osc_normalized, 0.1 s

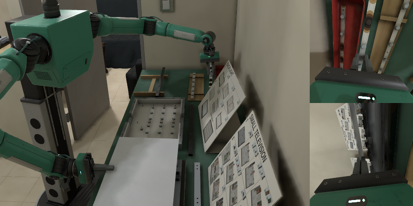R 495 -397 73, 97 25 -1, -1 0 -100, 2. L 669 566 95, 9 1 -100, -98 -18 -9, 15. Base. Camera 1009 -1196 814, -33 83 -46, 94 35 -5

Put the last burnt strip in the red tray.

[0.000, 0.000, 0.000, 0.000, 0.000, 0.000, 1.00, 0.085, 0.111, -0.033, 0.000, 0.000, 0.000, 1.00, 0.000, 0.000, 0.000]
